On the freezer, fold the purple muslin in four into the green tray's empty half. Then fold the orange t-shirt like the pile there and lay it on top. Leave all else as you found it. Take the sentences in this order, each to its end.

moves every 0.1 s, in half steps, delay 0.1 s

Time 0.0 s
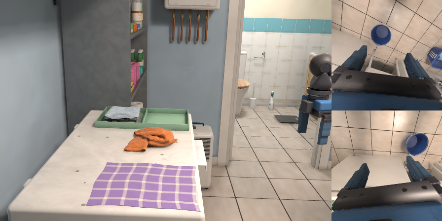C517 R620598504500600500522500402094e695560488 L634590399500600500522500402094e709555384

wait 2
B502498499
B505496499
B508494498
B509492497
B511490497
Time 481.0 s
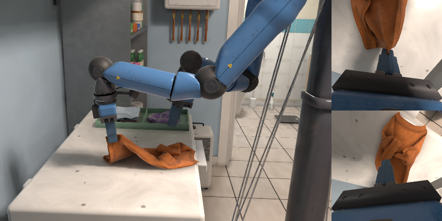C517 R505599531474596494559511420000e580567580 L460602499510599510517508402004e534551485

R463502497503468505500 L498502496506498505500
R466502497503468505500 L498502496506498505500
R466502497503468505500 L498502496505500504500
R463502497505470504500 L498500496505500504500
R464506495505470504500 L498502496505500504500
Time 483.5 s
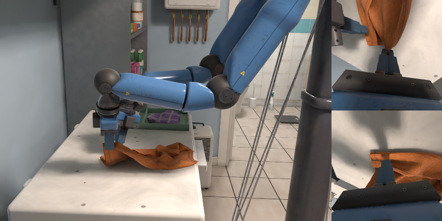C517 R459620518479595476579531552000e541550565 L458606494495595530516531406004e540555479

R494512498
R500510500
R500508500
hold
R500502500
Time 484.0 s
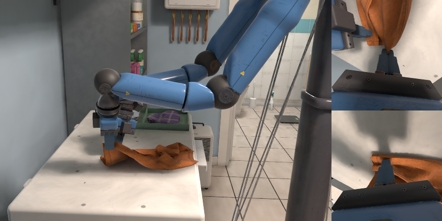C517 R457624517479595476577531556000e540548564 L458606494495595530516531406004e540555479

hold
hold
hold
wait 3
R500502500
hold
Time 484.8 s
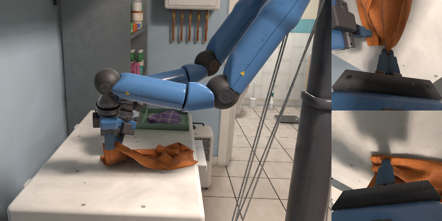C517 R457624517479595476577531556000e540548564 L458606494495595530516531406004e540555479

hold
hold
R501500498
R501502498
hold
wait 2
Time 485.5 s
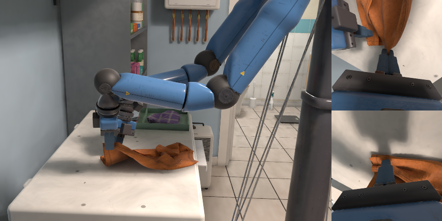C517 R457624517479595476577531556000e539548564 L458606494495595530516531406004e540555479

R498500506500504500500 L497506500
R496500510500510500500 L496512502498502499500
R496500510500512500500 L494512500496502499500
R496500510500512500500 L494514500
R496498510500512500500 L497514500497502500500
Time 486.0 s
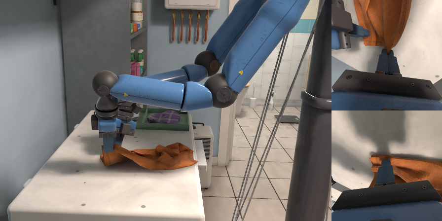C517 R456624519477595478581531549000e540549565 L457609494496596529516529406004e539554479

R498498511500512500500 L497514500497502500500
R498500511500512500500 L494514500496502502500
R496500510500512500500 L494514500
R496500510500512500500 L496512499496500499500
R496500510500512500500 L496512499496502499500
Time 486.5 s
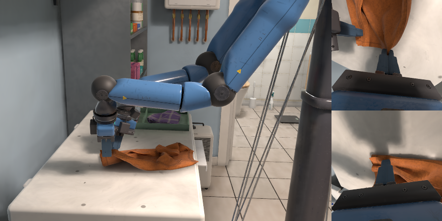C517 R456624522475595480587531539000e541550566 L456613494497597525514525404004e537554480

R498500511500512500500 L496512502497502500500
R498500511500510500500 L499514502496502499500
R499500510500510500500 L497514500494502500500
R498498509500512500500 L497512500
R496500510500512500500 L497512500497500500500
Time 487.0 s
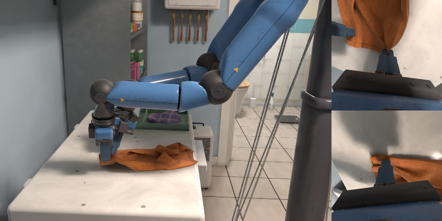C517 R455624525473595483590531531000e542551567 L455616494497598522513522403004e536553481

R496500510500510500500 L497512500494502500500
R498500511500510500500 L496512499494502500500
R499498510500512500500 L497512500496502499500
R499500510500512500500 L497514500496502499500
R498500509500512500500 L497514500494502500500
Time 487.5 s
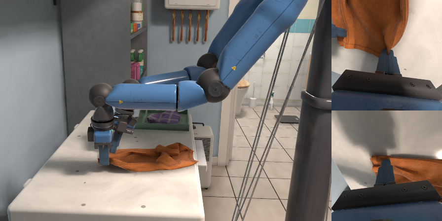C517 R454624528471595486593531520000e543551567 L454620494498599517511517402004e534551482

R498500511500512500500 L497512500
R499500510500510500500 L497510500496500499500
R500500506500506500500 L497506500
hold
hold
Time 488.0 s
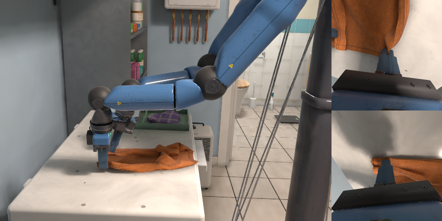C517 R454624530470595488594531513000e543552568 L453623494498599514511514402004e532550483

hold
R504482501500502500500
R506464502498504499500
R507458504
R510460504497506500519 L502500501499502502500
R523468510497518497500 L502498501494502500500
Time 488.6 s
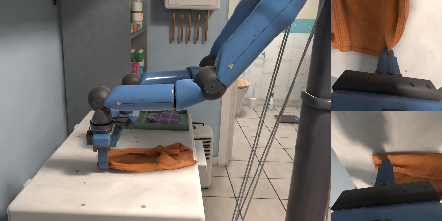C517 R455617530471595488595531510000e546554569 L453623494498599514511514402004e533550483

R535474515495528496500 L502496504490500502500
R541478517494532495500 L500496506487500502500
R541478520492534493500 L502498504486500504500
R541478520492534493500 L500496503486500504500
R541478517494534495500 L502496504486500501500
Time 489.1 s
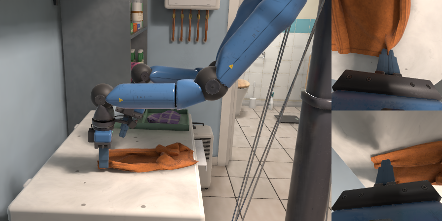C517 R465610535472595490595526482003e556559573 L453622495496600504510504401004e534551486

R541478517494534495500 L502496504486500501500
R542478518494534495500 L500498503487500502500
R542478518494534495500 L502498504487502502500
R541478517494532495519 L502496504486500501500
R538484512494532495500 L502498504483500501500
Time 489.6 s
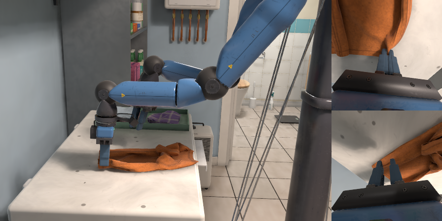C517 R475605539473596493586521454019e563563576 L453621496494600493510493401004e535551488

R533490508494532495500 L500502506482502503500
R532492506495532496500 L500502506479502503500
R532492506495532496500 L499502504479502503500
R533492505494532498500 L499502504480502501500
R533492505494530498500 L500500506480502501500
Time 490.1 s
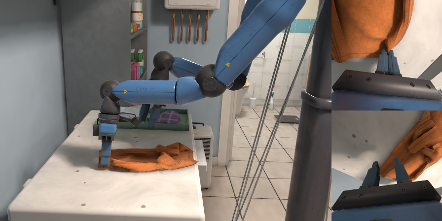C517 R485601541475597496569515429038e569565578 L453622497492597475509476403004e534550493

R533492505495530496500 L500500506479502503500
R532492506495532496500 L500500506479502503500
R532492506495532496500 L500500506482502503500
R533492505494532498500 L500502506482502503500
R533492505494532498500 L500502506480502501500
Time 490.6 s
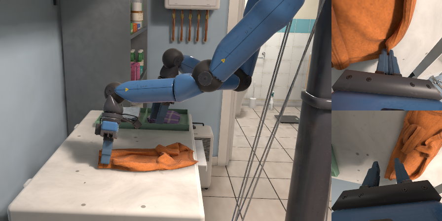C517 R495599543477597499542509409038e576566580 L453622499489589456508457410004e532547500

R533492505495532496500 L500500506480502501500
R533492505495532496500 L500500506479500503500
R532492506497528497500 L500500506482500503500
R519494503498518499500 L499498504489502501500
hold
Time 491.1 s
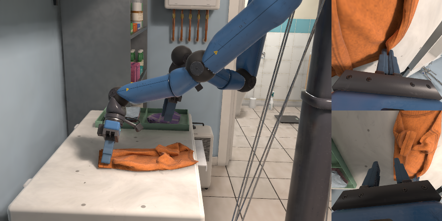C517 R503597544479598501515504401038e580567582 L453623500487580441508442419004e526540506

R500500500
hold
L503500500500500500510
L503500503500500503505
L503500503500500503514
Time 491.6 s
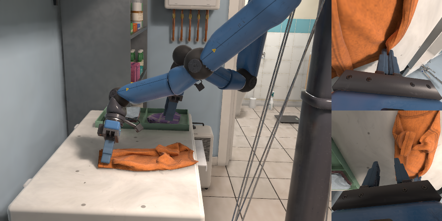C517 R503597544479598501513504401038e580567582 L453623501487579441508441419004e527541506

L502498501
L500498503
L500498503
L499498504
L499498507502500501500
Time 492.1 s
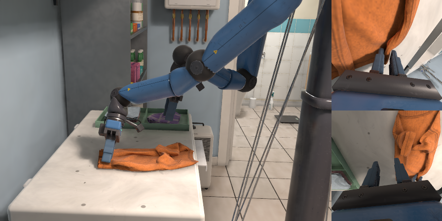C517 R503597544479598501513504401038e580567582 L453622501486579441508441419018e528541507

L501498511502500504500
L502498513502502504500
L501498514503502503500
L502500513503502503500
L499498513503502503505
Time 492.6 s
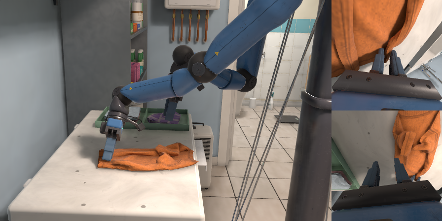C517 R503597544479598501513504401038e580567582 L453622505483580443509443418018e530543507

L501488514507502504500
L502476515511502502500
L505472515513502503500
L505470512513500503511
L519470503518498500500
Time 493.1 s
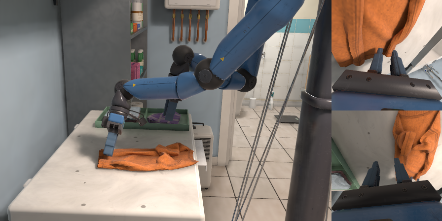C517 R503597544479598501513504401038e580567582 L454617509479584451509451413029e537550504

L533466492523498498500
L543466487525500498500
L543466487527498497500
L543466487525498495500
L542466486524498497500
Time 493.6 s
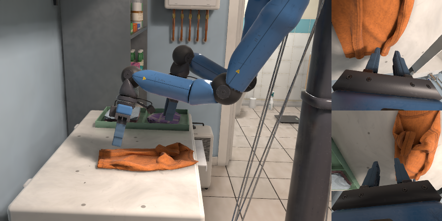C517 R503597544479598501513504401038e580567582 L464608507482594471510472404034e550559494

L540466487524498497500
L542468489524498497504
L549474487518498500500
L557482483511498502500
L560486483509500502500
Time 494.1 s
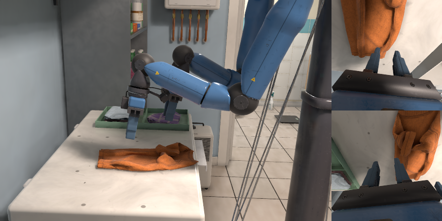C517 R503597544479598501513504401038e580567582 L476599503483598490511492401034e562564487

L560486483509500502500
L560484483507500504500
L554486483507500504500
L533492489
L511498496
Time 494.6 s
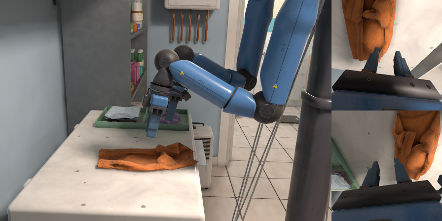C517 R503597544479598501513504401038e580567582 L491596499480598497511499401038e575567483

hold
hold
hold
R510502498500488500496 L511502502500514503496
R517506496500474503500 L523506504499526504500
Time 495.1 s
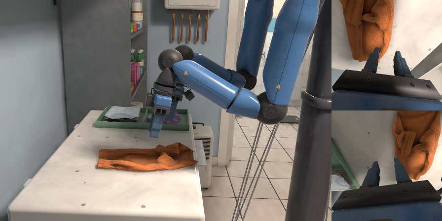C517 R503597544479598501513504401038e580567582 L492596498480598498511500401038e576567483

R520508496502470504500 L529508504498532506500
R520506496503470503500 L527506505498532506500
R518508497502470501500 L526508504499532504500
R517508496502472501500 L524508503499532504500
R517508496502472501500 L524508503498530506500
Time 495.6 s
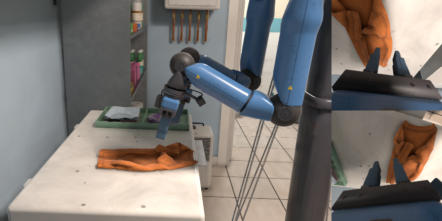C517 R509599543478597496541506409034e587568586 L500598499475597503480498402034e588568480

R517508496502470504500 L524508505498530506500
R518508497502470504500 L527508505499532504500
R520506496502472501500 L527508505499532504500
R520506496502472501500 L526508504498530506500
R518508497503470503500 L526508504498530506500
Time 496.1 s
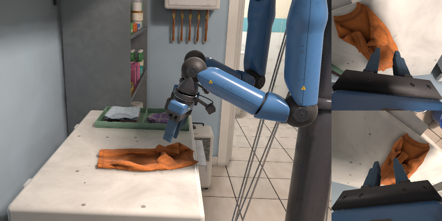C517 R514601542477597491565509424034e592568589 L506600501472596510452495413034e599567478

R517508496503470503500 L526508504499532504500
R517508496502472501497 L524508505497532503497
R515510495500472500497 L525510508497530500500
R512512492500472497497 L522514511498528499497
R511514491502472494500 L521516510498526496500
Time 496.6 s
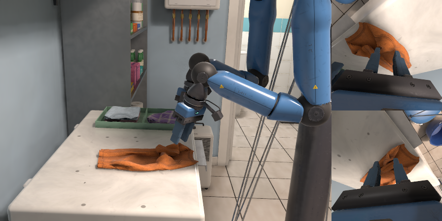C517 R518604541479597487583511445034e595568591 L513603502473595516429491430031e605566476

R511514491502474494500 L521516510498528493500
R509514492501474496500 L519516511498528493500
R509514492501472496500 L519514511498528496500
R512512492502472494500 L521514510498528496500
R512512492502474494500 L521514510497526495500
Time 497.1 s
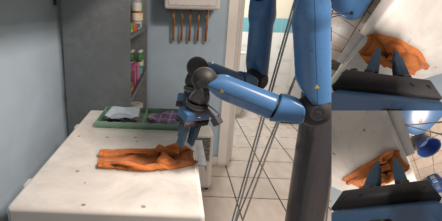C517 R521608538488598484595507469031e593568590 L519607505482596520412494452031e606565476

R509512492501474496500 L521514510497526495500
R509514492501472496500 L519516509500528494500
R512514492502472494500 L519516509500528494500
R512514492502474494500 L521514510498528496500
R511512494501474496500 L521514510497528495500
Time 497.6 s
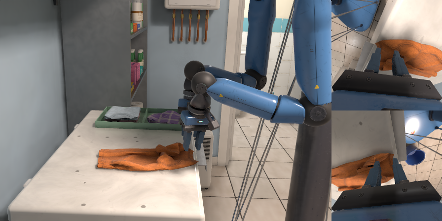C517 R524612536497599484600502494031e591568589 L524611508493597521403498476031e605566475

R511510494501474496500 L519514509497526495500
R507508495501484496500 L512508505500514497500
hold
R500500500500500500500 L500500500500500500500
hold
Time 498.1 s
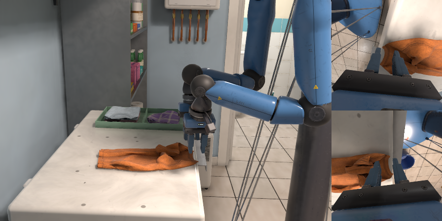C517 R526614535502599485600499509031e590568588 L528614509498598521400500491031e605566475

R500502500500500500505 L500502500500500500505
R498512499503500500500 L499512502494500500500
R495522496506500502500 L497522503490500499500
R495528493506500502500 L497528503489500498500
R497528495506500502500 L496528502490500499500
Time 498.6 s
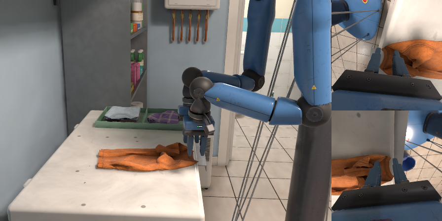C517 R525617534501599487600500509033e589568588 L527617510499599516400500491031e604566475

R498522496 L497522500494500500500
R500516497 L500516500497500500500
R500514500500502500500 L501514498
R500512500 L500512500
R500512500 L500512500
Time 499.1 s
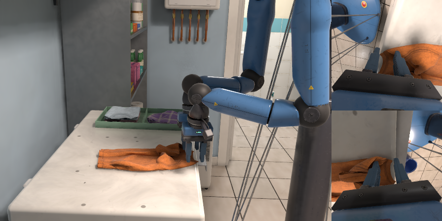C517 R525623534500599490600501509036e589568587 L527623510499599512400500491036e602566474

R500512500 L500512500
R500508500 L500508500
hold
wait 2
R500502500 L500502500
R500504500
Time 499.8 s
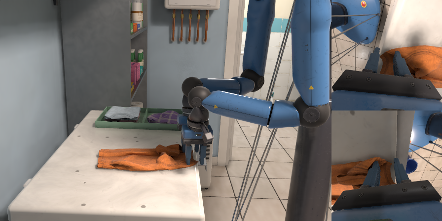C517 R525625534500599489600501509036e589568587 L527625510499599512400500491036e602566474

L500502500
R500502500 L500502500
L502502501
R500502500 L502502501
R500504500 L500504500
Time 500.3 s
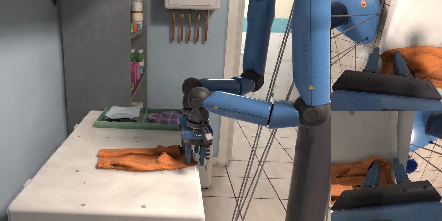C517 R525626534500599489600501509036e589568587 L527625510499599512400500491036e602566474

hold
hold
hold
R500504500
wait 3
R500502500501500498492 L500504500500500500492
hold
hold
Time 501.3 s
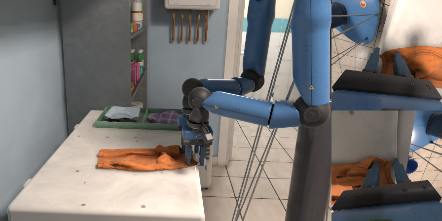C517 R525626534500599490600501508036e589568587 L527626510498599512400499491036e602566474

hold
hold
R502504501
R502504501498500499493 L502502501500500497493
hold
